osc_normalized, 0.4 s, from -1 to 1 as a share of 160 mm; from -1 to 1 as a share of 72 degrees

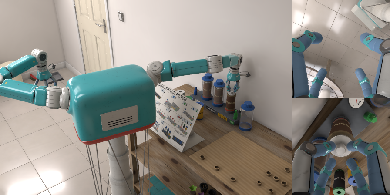R 69 -813 206, 0 0 -100, -19 98 0, 30, tips 0 -22 123, 21 0 123, 0 22 123, -21 0 123. L 355 294 346, 0 0 -100, -9 -100 0, 80, tips 0 46 123, 47 0 123, 0 -47 123, -46 0 123. Base. Camera -1408 338 1259, 80 -30 -52, -38 -92 -5

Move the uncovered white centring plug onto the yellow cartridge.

[0.001, 0.004, -0.097, 0.000, 0.000, 0.000, 0.73, 0.000, 0.045, -0.001, -0.042, 0.000, 0.000, 0.000, -0.040, -0.002, 0.047, 0.000, -0.001, 0.000, 0.000, 0.000, 0.000, 0.000, 0.000, -0.26, 0.000, 0.000, 0.000, 0.000, 0.000, 0.000, 0.000, 0.000, 0.000, 0.000, 0.000, 0.000, 0.000, 0.000, 0.000]
